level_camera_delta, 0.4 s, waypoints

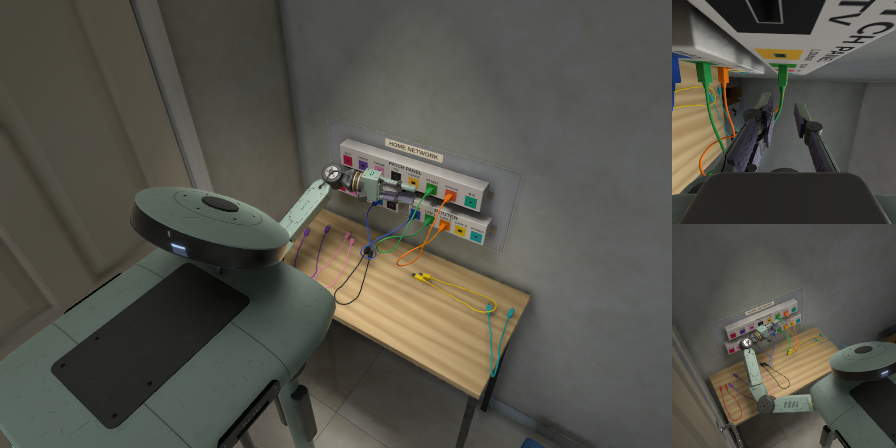R 172 812 1079, 93 5 -37, 5 -100 1, 27. Base. Camera 1123, -4 65 76, 100 6 0

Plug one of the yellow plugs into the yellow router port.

R492463444513499540473 B500500500
